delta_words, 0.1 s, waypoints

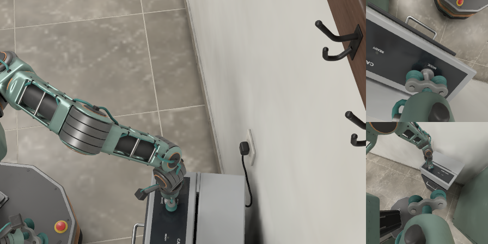R -310 1277 444, 49 73 47, 72 -4 -70, 40. L -23 1644 672, 0 100 -1, -18 0 98, 40. Camera 2333, 1 87 49, 100 -1 0

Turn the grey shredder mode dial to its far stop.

R right 1 L down 2 cw 23
